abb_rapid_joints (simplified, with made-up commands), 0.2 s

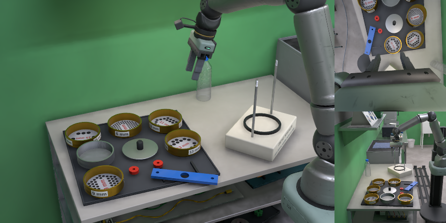R joints 69 17 -6 98 19 60 -77, 238 -477 1037, 28 -3 -96, -12 -99 0, 56. Torso joints 466. Camera 820 860 1761, -30 -81 -51, -93 36 -2
MoveAbsJ [69.4,17.1,-5.6,97.9,19.2,60.5,-76.6], v10, fine, tool0;
g_MoveTo 56.4;
Set_torso [466.2];

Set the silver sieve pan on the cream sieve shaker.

MoveAbsJ [64.6,19.9,-5.4,97.2,18.4,56.0,-67.7], v300, fine, tool0;
g_MoveTo 23.8;
